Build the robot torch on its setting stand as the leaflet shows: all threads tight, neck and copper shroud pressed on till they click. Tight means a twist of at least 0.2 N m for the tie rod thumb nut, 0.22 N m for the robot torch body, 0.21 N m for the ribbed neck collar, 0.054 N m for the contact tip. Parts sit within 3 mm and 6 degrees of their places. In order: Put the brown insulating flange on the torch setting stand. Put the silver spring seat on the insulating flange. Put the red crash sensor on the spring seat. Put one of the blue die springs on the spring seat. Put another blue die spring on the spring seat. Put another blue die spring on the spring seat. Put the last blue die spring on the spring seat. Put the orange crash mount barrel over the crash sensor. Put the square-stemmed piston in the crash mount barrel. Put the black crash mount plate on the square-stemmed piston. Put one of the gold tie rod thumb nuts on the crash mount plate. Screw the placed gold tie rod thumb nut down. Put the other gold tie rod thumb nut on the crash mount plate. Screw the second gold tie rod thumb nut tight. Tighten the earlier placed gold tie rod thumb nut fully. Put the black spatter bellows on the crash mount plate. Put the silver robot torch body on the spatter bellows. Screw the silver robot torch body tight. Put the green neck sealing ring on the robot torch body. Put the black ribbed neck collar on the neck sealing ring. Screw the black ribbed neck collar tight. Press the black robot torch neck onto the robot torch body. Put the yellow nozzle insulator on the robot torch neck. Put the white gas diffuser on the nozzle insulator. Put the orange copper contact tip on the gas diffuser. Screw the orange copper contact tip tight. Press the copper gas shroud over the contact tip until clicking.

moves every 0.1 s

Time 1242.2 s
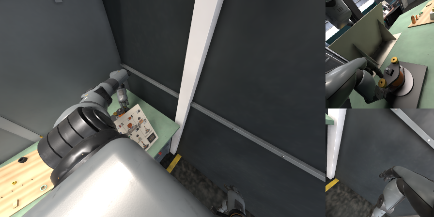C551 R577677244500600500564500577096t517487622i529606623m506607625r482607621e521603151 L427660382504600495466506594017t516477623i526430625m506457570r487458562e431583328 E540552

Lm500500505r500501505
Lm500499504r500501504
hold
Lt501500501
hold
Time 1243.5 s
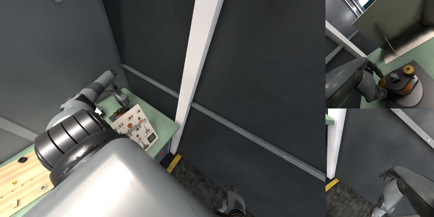C551 R577677244500600500564500577096t517487622i529606623m506607625r482607621e521603151 L427660383506600499410506542017t517477624i526431625m506456575r487460566e417584317 E540552

L499499500501469499500
L500499500500475499500
L500500500500483499500
hold
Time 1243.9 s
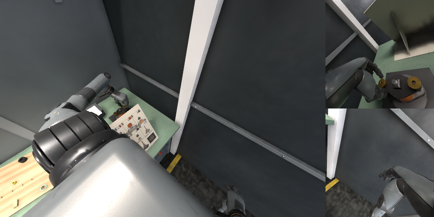C551 R577677244500600500564500577096t517487622i529606623m506607625r482607621e521603151 L427660383507600501401506511017t517477624i526431625m506456575r487460566e408585307 E540552

L500500500501498500500
hold
hold
Lt500496500i500503500
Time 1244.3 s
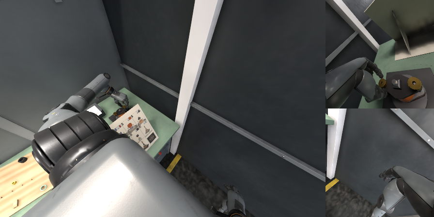C551 R577677244500600500564500577096t517487622i529606623m506607625r482607621e521603151 L427660383506600502401506511017t517477624i526431625m506456575r487460566e408585306 E540552

Lt500494500i500504500
Lt500494500i500505500
Lt500495500i500505500
L500500500t500500499i500502500
Lt501486496i499512496m500500499r500500499
Lt503473490i498524489m500500497r500500497
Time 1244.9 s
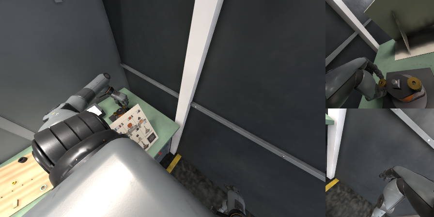C551 R577677244500600500564500577096t517487622i529606623m506607625r482607621e521603151 L426660383507600502401506511009t517472624i525436625m506456574r487460566e408585306 E540552

Lt504470488i498527487
Li498526488m500500497r500500497
Lt506472489i498527488m500500497r500500497
Lt507472489i498527487m500500497
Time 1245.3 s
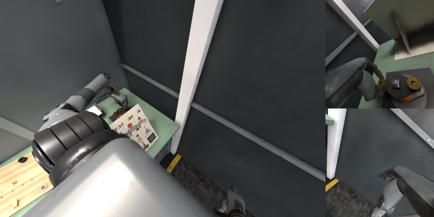C551 R577677244500600500564500577096t517487622i529606623m506607625r482607621e521603151 L426660383507600502401506511006t514469623i525437624m506456570r487459562e408586306 E540552

Lt508471489i498528487m500500497r500500497
hold
L500500501500502500500t508469487i498530485m500500497r500499497
L501500500500509500500m500500497
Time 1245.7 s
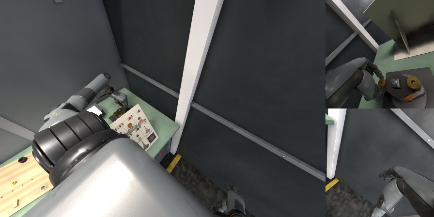C551 R577677244500600500564500577096t517487622i529606623m506607625r482607621e521603151 L427660383507600501401506514006t514469623i525437624m506456566r487459558e408586307 E540552

L501500500500515500500t508468486i497531484m500500497r500499498
L501500500499518500500m500499498r500499499
L501500500500518501500
L501500500500518501500
